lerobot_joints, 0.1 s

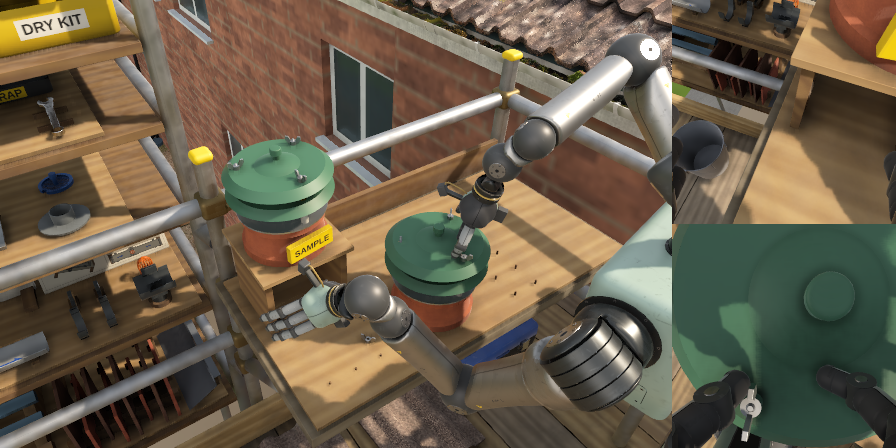R joints 136 13 -108 116 -60 23 -101, 454 29 251, 23 12 -97, 45 -89 0, 43, tips 0 -31 145, 23 101 130, 0 29 146, -23 99 132. L joints 30 -4 28 131 7 -109 59, 571 402 239, 77 7 -64, 9 -100 0, 126, tips 0 76 145, 23 -74 146, 0 -74 147, -23 -74 146. Torso joints 643. Base. Camera -40 822 1052, 58 -51 -63, -68 -74 -4
{"right_j1.pos": 136.0, "right_j2.pos": 13.0, "right_j3.pos": -107.6, "right_j4.pos": 115.7, "right_j5.pos": -60.1, "right_j6.pos": 22.6, "right_j7.pos": -100.7, "right_grip.pos": 34, "right_thumb_x.pos": 0.0, "right_thumb_y.pos": -31.4, "right_thumb_z.pos": 144.6, "right_index_x.pos": 23.0, "right_index_y.pos": 101.3, "right_index_z.pos": 130.4, "right_middle_x.pos": 0.0, "right_middle_y.pos": 28.8, "right_middle_z.pos": 146.2, "right_ring_x.pos": -23.0, "right_ring_y.pos": 99.1, "right_ring_z.pos": 132.3, "left_j1.pos": 29.8, "left_j2.pos": -4.0, "left_j3.pos": 27.5, "left_j4.pos": 130.7, "left_j5.pos": 7.3, "left_j6.pos": -108.7, "left_j7.pos": 59.5, "left_grip.pos": 100, "left_thumb_x.pos": 0.0, "left_thumb_y.pos": 76.0, "left_thumb_z.pos": 144.9, "left_index_x.pos": 23.0, "left_index_y.pos": -73.7, "left_index_z.pos": 146.5, "left_middle_x.pos": 0.0, "left_middle_y.pos": -73.8, "left_middle_z.pos": 146.6, "left_ring_x.pos": -23.0, "left_ring_y.pos": -74.0, "left_ring_z.pos": 146.5, "t1.pos": 642.7, "forward.pos": 0.0, "left.pos": 0.0, "turn_left.pos": 0.0}

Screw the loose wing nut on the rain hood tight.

{"right_j1.pos": 136.1, "right_j2.pos": 15.9, "right_j3.pos": -108.2, "right_j4.pos": 117.2, "right_j5.pos": -61.2, "right_j6.pos": 22.6, "right_j7.pos": -99.2, "right_grip.pos": 34, "right_thumb_x.pos": 0.0, "right_thumb_y.pos": -31.4, "right_thumb_z.pos": 144.6, "right_index_x.pos": 23.0, "right_index_y.pos": 102.8, "right_index_z.pos": 129.0, "right_middle_x.pos": 0.0, "right_middle_y.pos": 28.5, "right_middle_z.pos": 146.2, "right_ring_x.pos": -23.0, "right_ring_y.pos": 103.1, "right_ring_z.pos": 128.3, "left_j1.pos": 29.8, "left_j2.pos": -4.1, "left_j3.pos": 27.6, "left_j4.pos": 130.8, "left_j5.pos": 7.3, "left_j6.pos": -108.8, "left_j7.pos": 59.4, "left_grip.pos": 100, "left_thumb_x.pos": 0.0, "left_thumb_y.pos": 75.4, "left_thumb_z.pos": 144.8, "left_index_x.pos": 23.0, "left_index_y.pos": -73.7, "left_index_z.pos": 146.5, "left_middle_x.pos": 0.0, "left_middle_y.pos": -74.7, "left_middle_z.pos": 146.2, "left_ring_x.pos": -23.0, "left_ring_y.pos": -73.7, "left_ring_z.pos": 146.5, "t1.pos": 642.8, "forward.pos": -0.1, "left.pos": 0.1, "turn_left.pos": 0.0}
